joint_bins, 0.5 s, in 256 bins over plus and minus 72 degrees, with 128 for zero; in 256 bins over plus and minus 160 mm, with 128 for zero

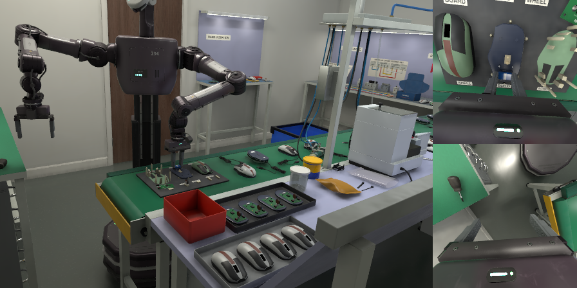R joints -11 104 -4 110 -72 8 112, 373 -456 192, 0 0 -100, 0 100 0, 110. L joints 72 37 -104 110 -70 -22 2, 359 122 40, 0 0 -100, 37 -93 0, 29. Torso joints 777. Base. Camera 1830 -71 642, -92 23 -32, 23 97 6

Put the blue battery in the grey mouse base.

127 128 128 128 128 128 128 255 131 119 122 128 123 120 140 1 129 128 128 128
